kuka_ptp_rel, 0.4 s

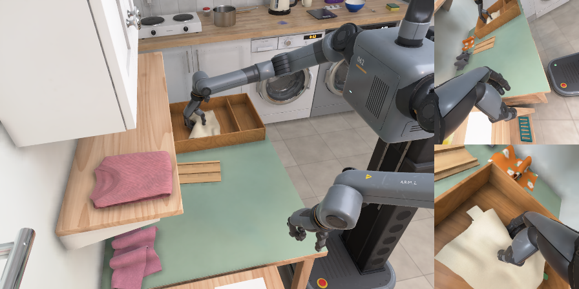R joints 33 47 -28 62 55 -66 5, 619 -445 854, -34 0 -94, 94 2 -34, 32, tips 17 23 123, 26 71 124, 6 71 124, -15 73 121. L joints 12 104 -34 135 96 -41 -27, 393 296 962, -10 19 -98, -43 88 21, 43, tips 17 -17 124, 26 -77 125, 6 -76 125, -13 -40 67. Torso joints 736. Base. Camera 681 720 1699, -9 -76 -64, -99 16 -5

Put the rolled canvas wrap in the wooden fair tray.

R: PTP_REL {A1 -0.61, A2 0.34, A3 0.43, A4 0.82, A5 -0.08, A6 0.57, A7 0.10}
R: GRIP(40.7)
R: SET_thumb({thumb_x -0.1, thumb_y -4.6, thumb_z 0.0})
R: SET_index({index_x 0.4, index_y 4.1, index_z 0.0})
R: SET_middle({middle_x 0.0, middle_y 4.6, middle_z 0.0})
R: SET_ring({ring_x -0.3, ring_y 4.2, ring_z 0.1})
L: GRIP(42.5)
